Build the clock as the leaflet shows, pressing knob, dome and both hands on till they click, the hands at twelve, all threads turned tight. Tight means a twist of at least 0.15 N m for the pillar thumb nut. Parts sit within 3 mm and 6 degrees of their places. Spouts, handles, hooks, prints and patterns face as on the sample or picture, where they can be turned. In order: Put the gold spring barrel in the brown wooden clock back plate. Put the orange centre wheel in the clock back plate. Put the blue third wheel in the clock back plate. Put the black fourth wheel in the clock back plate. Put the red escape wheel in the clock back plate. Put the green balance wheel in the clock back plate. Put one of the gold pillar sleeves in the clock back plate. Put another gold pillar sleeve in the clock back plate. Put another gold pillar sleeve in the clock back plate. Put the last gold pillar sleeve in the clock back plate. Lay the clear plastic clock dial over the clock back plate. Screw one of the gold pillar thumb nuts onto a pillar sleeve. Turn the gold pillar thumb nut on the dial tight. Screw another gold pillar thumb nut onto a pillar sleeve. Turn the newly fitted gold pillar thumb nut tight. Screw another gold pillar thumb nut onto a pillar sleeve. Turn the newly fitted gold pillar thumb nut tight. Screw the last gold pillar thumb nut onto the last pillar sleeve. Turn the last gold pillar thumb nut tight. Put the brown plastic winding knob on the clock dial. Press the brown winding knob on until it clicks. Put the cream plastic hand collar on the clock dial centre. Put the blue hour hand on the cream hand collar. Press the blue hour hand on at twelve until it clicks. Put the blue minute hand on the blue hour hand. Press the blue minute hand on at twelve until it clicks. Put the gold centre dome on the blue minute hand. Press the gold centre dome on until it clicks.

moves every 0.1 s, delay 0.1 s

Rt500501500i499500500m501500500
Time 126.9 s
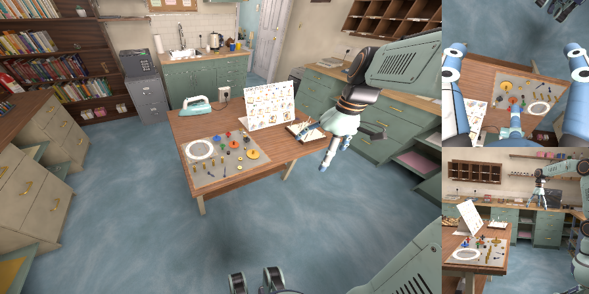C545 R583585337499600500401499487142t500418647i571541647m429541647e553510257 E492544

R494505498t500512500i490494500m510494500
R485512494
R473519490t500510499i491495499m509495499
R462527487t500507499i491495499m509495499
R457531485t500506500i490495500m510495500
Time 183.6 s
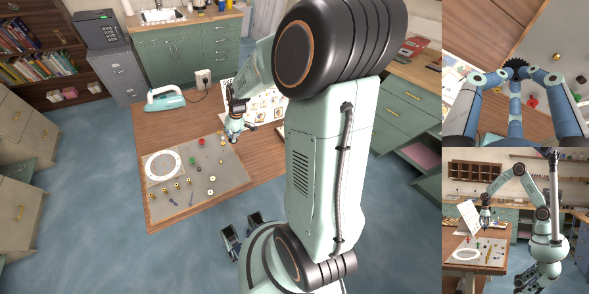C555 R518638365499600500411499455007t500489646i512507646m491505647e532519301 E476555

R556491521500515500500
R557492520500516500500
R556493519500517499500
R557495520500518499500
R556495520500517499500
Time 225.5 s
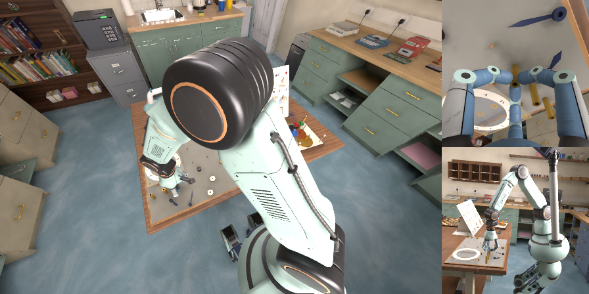C556 R451657310500600500427500431009t500487632i510506632m489506632e500526289 E476555

R500495500
R500489500
R500480500
R503473503500501500500
R518471513500505500500
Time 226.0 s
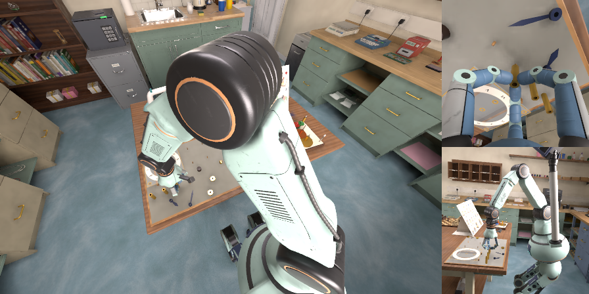C556 R451653310500600500427500431009t500487632i510506632m489506632e503524287 E476555

R536474523499511500500
R548481530499515499500
R553486534500519499500
R554490535500522499500
R556491536500524499500
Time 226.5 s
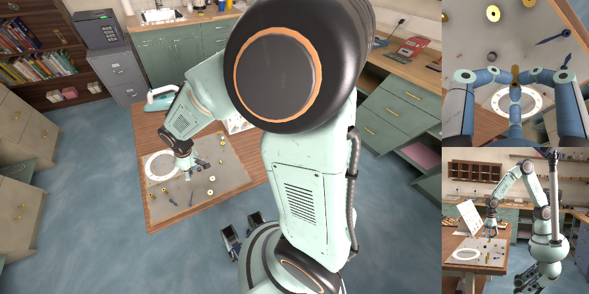C556 R471640323499600500414499449009t500487632i510506632m489506632e519515286 E476555

R555492535501525499500
R555493535501527499500
R555494535500529499500
R555494536500529499500
R555495536501530499500
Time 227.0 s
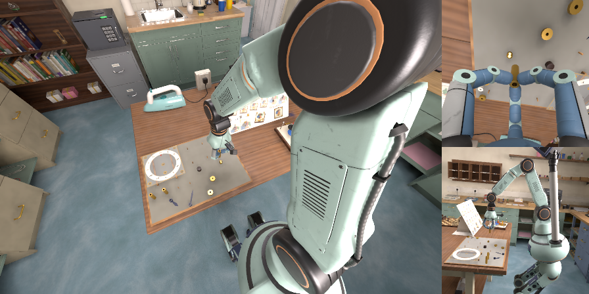C555 R501636342499600499400499496009t500487632i510506632m489506632e531512288 E476555

R556495536500531499500
R555495536500531499500
R556496537500531499500
R556497537501530499500
R556497537501529498500
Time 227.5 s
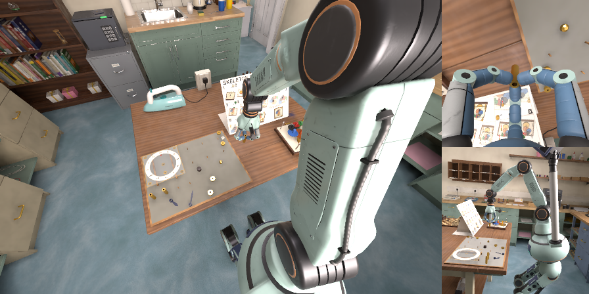C556 R531633361499600499414499551009t500487632i510506632m489506632e539515295 E476555

R555498536500528498500
R555499536500526499500
R555499536501524499500
R555500536501522499500
R555502536501520499500
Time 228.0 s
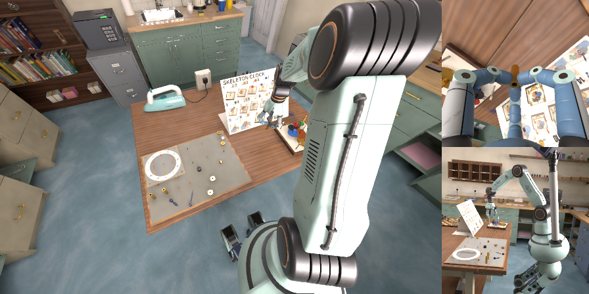C556 R562631380499600499449500586009t500487632i510506632m489506632e549523308 E476555

R554505535500518499500
R543510527500512499500i495496496m505496496
R531514520501506499500
R515509510501502500500
R504503503
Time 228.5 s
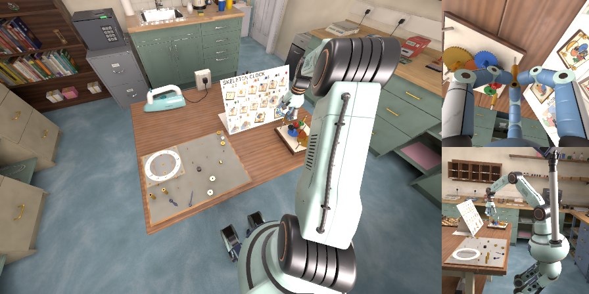C556 R587635396500600499474501597009t500487632i510506632m489506631e562536322 E476555

hold
hold
hold
hold
R499501499
R498502499
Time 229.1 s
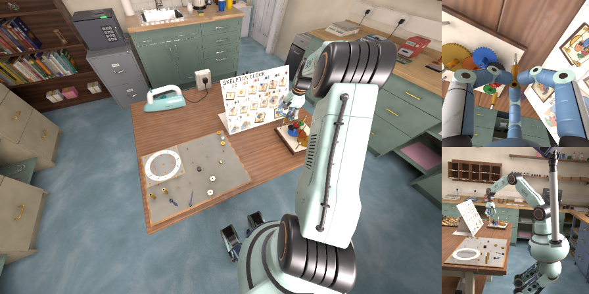C556 R588636397500600500475500597009t500487632i510506632m489506631e563537322 E476555

R499504501
R501505502
R501505501
R500504500
hold
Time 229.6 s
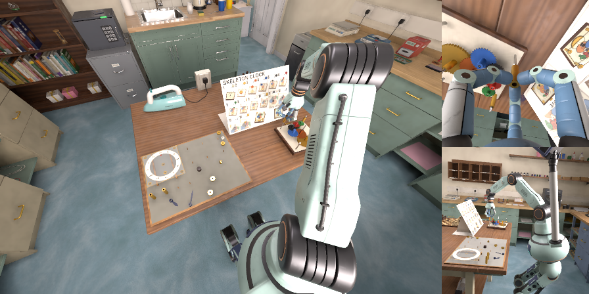C556 R588638397500600500475500597009t500487632i510506632m489506631e563538323 E476555

hold
hold
R500509500
R500518500
R500522500
